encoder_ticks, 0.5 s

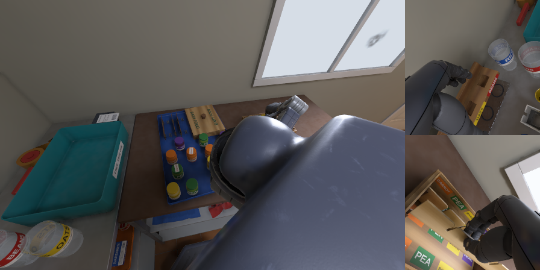R joints 94 43 3 66 25 -71 -61, 110 -799 115, -13 -29 -95, 76 -64 9, 0, tips 15 42 123, 23 54 126, 6 54 125, -10 43 56, -22 42 50. L joints 78 82 -52 112 73 -98 32, 429 355 346, 0 0 -100, -99 -15 0, 96, tips 15 12 123, 21 -106 124, 4 -106 125, -13 -107 122, -28 -104 102. Torso joints 622. Base. Head -56 47. Camera 76 -66 662, 38 -56 -73, -83 -56 0
3112,2540,2079,2794,2327,1236,1349,0,15,42,123,23,54,126,6,54,125,-10,43,56,-22,42,50,2932,2986,1459,3318,2884,930,2416,96,15,12,123,21,-106,124,4,-106,125,-13,-107,122,-28,-104,102,622,0,0,2048,1412,2585

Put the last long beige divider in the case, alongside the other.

3113,2538,2084,2770,2341,1241,1338,0,17,58,116,21,43,121,5,46,121,-10,43,56,-21,42,51,2932,2986,1458,3318,2884,930,2416,96,15,12,123,21,-106,124,4,-106,125,-13,-107,122,-28,-104,102,622,0,0,2048,1412,2585
